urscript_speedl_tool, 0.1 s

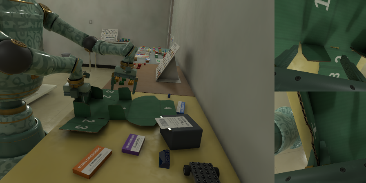R -250 380 807, 5 99 13, 100 -4 -9, 3. L -61 330 947, -12 99 1, -99 -13 9, 105. Base. Camera 1176, 2 33 94, 100 -5 0

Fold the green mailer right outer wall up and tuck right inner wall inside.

speedl(in_tool([0.000, 0.000, 0.000, 0.00, 0.00, 0.00]), a=5) # right
rq_move(253) # right
speedl(in_tool([-0.001, 0.040, 0.010, 0.00, 0.00, 0.00]), a=5) # left
rq_move(11) # left
set_base([0.000, 0.000, 0.00])
